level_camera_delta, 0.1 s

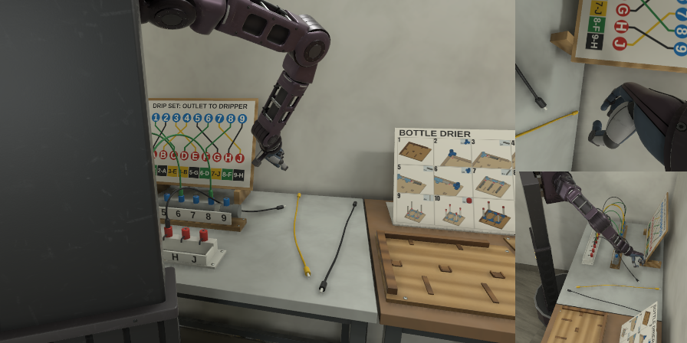R 75 280 1037, 60 74 29, -44 0 90, 12, tips 15 22 90, 14 57 92, 5 37 62, -8 34 55, -18 33 50. Base. Camera 420, 0 27 96, 100 1 0

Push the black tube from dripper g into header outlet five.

R501520499500500500501i500500500m500500500r500500499l500500499 B500500500
